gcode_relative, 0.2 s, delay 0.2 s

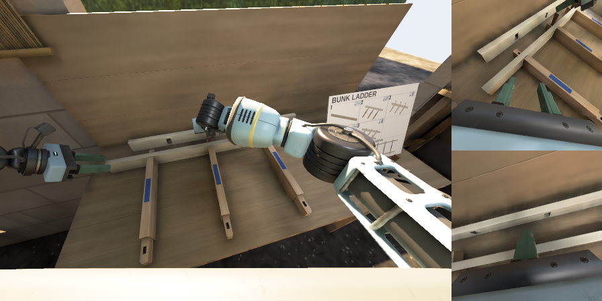R 673 73 117, 62 15 -77, 23 -97 0, 0. L 476 394 144, 49 -51 -71, -71 -70 1, 46. Base. Head 0 48. Camera 184 0 529, 67 0 -74, 0 -100 0

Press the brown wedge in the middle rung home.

T1 G91 G1 X-3.0 Y0.0 Z-8.7
